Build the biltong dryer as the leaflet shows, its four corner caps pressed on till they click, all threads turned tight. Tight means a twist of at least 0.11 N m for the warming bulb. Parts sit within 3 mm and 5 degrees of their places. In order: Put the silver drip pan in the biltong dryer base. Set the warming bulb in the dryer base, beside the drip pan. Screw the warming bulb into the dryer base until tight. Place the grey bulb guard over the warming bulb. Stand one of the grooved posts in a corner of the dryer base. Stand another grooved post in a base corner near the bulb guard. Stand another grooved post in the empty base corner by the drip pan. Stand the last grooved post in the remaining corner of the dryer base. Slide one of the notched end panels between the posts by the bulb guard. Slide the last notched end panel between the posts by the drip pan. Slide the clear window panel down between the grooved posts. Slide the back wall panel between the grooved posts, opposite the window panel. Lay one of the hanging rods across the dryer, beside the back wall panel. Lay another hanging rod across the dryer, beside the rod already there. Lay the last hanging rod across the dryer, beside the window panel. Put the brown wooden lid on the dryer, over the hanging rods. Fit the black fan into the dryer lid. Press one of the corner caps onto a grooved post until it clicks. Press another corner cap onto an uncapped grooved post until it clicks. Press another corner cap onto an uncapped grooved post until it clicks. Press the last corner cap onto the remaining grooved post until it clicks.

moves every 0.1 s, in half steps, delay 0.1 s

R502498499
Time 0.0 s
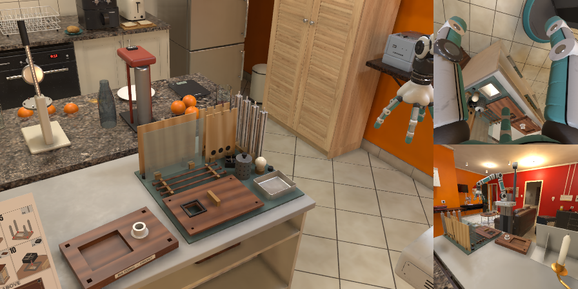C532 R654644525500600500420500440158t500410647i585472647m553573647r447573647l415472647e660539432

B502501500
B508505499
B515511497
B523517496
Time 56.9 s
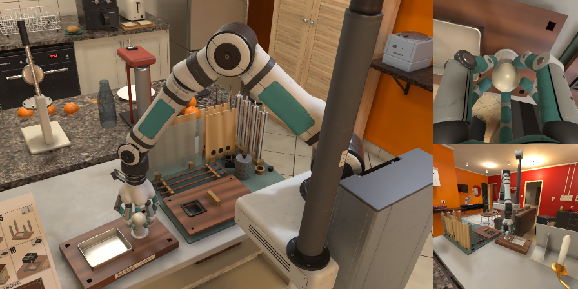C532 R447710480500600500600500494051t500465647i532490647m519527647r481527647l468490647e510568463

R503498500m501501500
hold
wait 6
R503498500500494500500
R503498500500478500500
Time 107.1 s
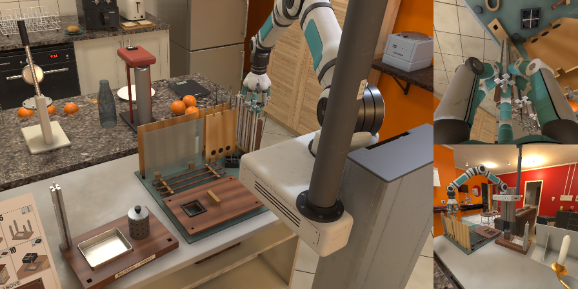C532 R543673603500600500446500584025t500479647i519494647m512517647r488517647l481494647e560551521

Rt500515491i480507486m487483487r513482486l521507486
Rt500521487i473509479m484476481r517476481l529509479
Rt500520488i473508481m487478484r513477483
Rm490479486r510478485l527508481
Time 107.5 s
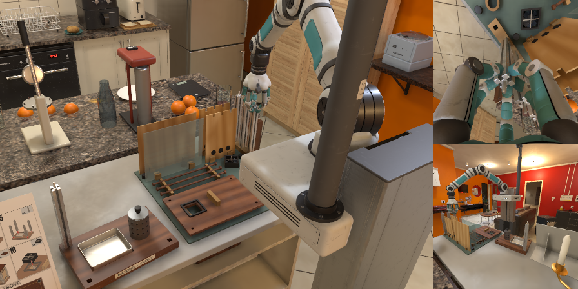C532 R543673603500600500446500584019t500481645i517495646m507515644r493515644l483495646e560551522

Ri474505482m492480486r508478485
Rr508478486
hold
Ri474504483m493479487r508478486l527508481
hold
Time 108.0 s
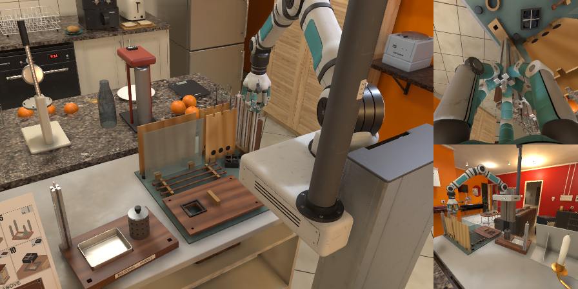C532 R543673603500600500446500584018t500480646i517497645m507514644r493514644l483494646e560551522

Ri473504482m494479487r507478486
hold
Rr506477486l528509480
R500494497
R500474497m495479488r505477487
R500452497
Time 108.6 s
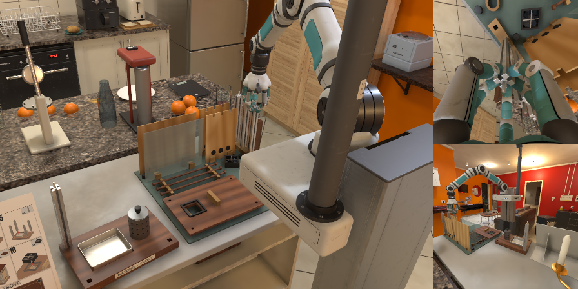C532 R543673603500600500446500584018t500480646i517496645m507514644r493514644l483494646e560551521

R497446494
R490452487t500521487m496480488r504478486l528506480
R477464475
R462474459500498500500
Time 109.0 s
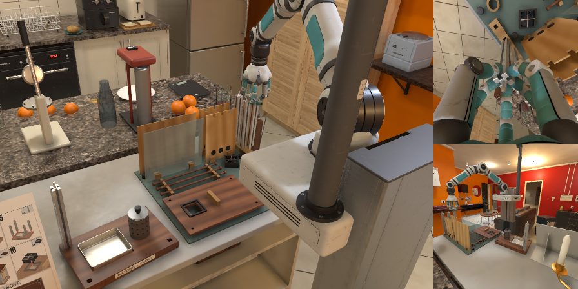C532 R542663602500600500446500584018t500480646i517496645m508513644r493513645l483496645e560545518

R446482441t500522487i473504481m497481489r503479488l528506480
R436486428500498500500
R431488422
R429492421i472505481m498481490r502479489l529505480
